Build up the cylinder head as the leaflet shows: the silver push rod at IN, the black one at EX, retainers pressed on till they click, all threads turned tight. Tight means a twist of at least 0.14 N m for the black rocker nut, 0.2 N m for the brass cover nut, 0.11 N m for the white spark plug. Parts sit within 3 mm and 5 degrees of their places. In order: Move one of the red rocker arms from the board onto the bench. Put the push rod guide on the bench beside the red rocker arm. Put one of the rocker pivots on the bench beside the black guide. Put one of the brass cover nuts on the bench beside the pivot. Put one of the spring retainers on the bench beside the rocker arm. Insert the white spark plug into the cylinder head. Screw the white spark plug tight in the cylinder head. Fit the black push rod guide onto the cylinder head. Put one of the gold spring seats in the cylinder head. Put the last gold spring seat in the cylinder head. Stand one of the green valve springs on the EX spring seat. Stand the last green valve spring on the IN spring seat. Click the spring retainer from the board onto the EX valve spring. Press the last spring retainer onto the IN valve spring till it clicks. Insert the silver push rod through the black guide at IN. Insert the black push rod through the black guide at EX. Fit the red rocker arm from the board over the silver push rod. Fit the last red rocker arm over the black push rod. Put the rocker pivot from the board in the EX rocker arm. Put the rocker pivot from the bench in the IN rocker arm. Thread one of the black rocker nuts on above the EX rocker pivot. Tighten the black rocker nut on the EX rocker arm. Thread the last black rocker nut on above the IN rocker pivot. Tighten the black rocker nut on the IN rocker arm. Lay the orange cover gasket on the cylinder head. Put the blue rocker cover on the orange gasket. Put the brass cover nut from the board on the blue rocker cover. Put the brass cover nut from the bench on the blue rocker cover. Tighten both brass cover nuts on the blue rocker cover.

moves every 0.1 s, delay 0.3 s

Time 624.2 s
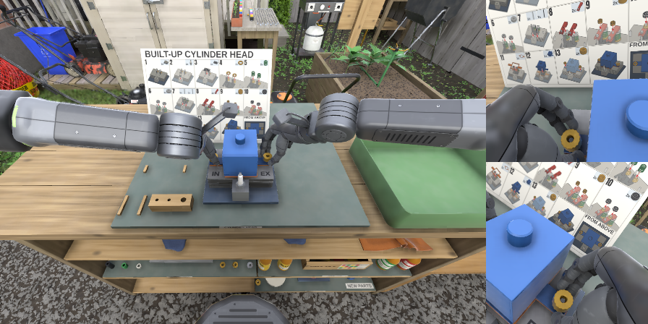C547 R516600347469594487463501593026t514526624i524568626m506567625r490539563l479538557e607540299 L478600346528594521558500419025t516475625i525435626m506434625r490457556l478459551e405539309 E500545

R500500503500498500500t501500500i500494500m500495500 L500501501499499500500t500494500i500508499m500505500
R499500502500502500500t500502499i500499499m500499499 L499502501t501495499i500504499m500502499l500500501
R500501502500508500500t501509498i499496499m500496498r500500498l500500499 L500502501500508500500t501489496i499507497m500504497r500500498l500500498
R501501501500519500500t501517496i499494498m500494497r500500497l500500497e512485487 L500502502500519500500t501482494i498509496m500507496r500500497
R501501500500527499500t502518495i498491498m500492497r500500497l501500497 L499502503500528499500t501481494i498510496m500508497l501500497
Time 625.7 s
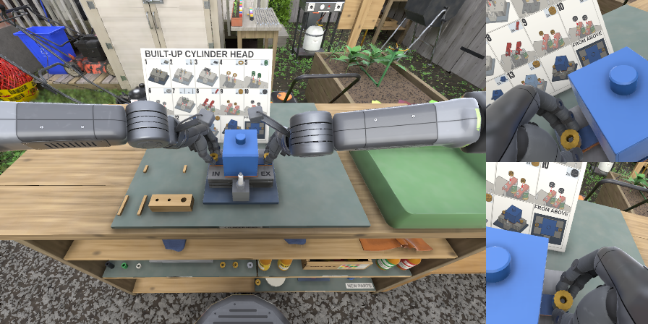C548 R517600346469594515543500590018t515530624i524563625m506563625r490540558l479540553e594540308 L478600346533594493480500402017t515470624i525439626m506437625r490459559l479460554e388538296 E500545

R499500501499516499500t500503499i500498499m500499499r499500500 L500501504500517500500t501496499i499503499m500502499l501500500
R500500501499503500500t500500499i500501500m500501500r500499501l500499501 L499501503500504500500t500501500i500499500m500499500r500500501l500500501
R500501502499488500500t501499500i500502500m500501500 L499502502500488500500i500498500m500498500
R501501502500476500500t501499500i500502500m500502500 L499502500500476500500t500501500i500498500m500498500e488488486
R501502503500469500500i500502500m500502500 L499501499500469500500t500502500i500498500m500498500e488500489
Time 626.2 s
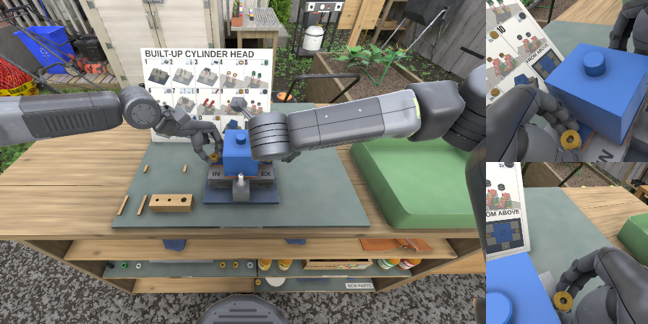C548 R517600346479594526576499565020t514528624i524563625m506564625r490541557l478541551e584540313 L479600346528594480441500419019t516472625i524438626m506437625r490458557l478459552e389542297 E500545

R500502503499465500500 L498501501500465500500i500498500m500498500
R499502504499463500500e540496475 L498501502500463500500t500501500
R499502504499462501500e538495474 L499500502500462500500
R499503504499461501500e531494474 L500501501500461500500i500497500r500501502l500500501
R499502504499460500500e524490477 L500500500500460500500i500498500l501502503
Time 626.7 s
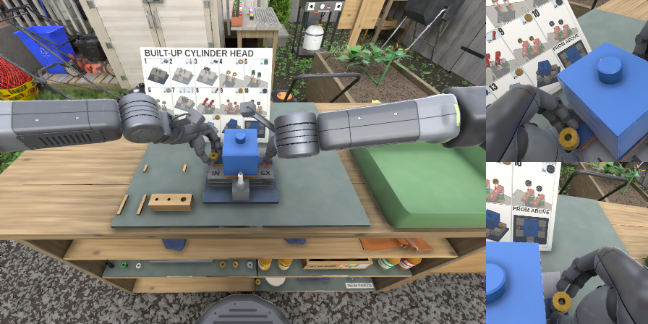C548 R517599346469594513537500593025t516526624i524566625m506566625r491540558l478540552e599540305 L478600346534594495486500401025t515474625i525435626m506432625r490458558l478459553e388541297 E500545

R498502504499461500500m500501500r500500501l501500501 L500502500500461500500i499499500
R498501504499465500500i500501500r500500503 L500502501500465500500r500500502l500500502
R498501505500469500500r500500503l500500502 L501502501499469500500r500500502l500500502
R498501505500470500500i499499500m500499500r499500507l500499506 L501502500499470500500t500498500i500503500m500501500r500501506l501500504
R499501504500479501500t499504500i499495500m500495500l500499506 L501502500499479500500t500494500i500507500m500505500e525494510
